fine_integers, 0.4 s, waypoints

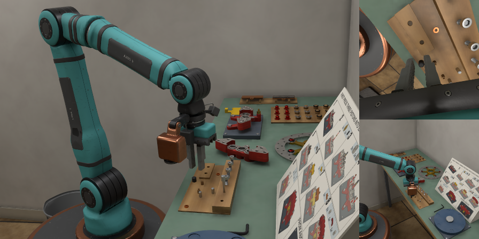R 441 -240 47, 0 1 -100, 90 -44 0, 19. Camera 550 -1178 505, -15 94 -32, 99 12 -9
44063,-24001,4742,-26624,-16596,-77,1890

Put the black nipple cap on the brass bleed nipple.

43180,-25897,4367,-26862,-16381,19,1890
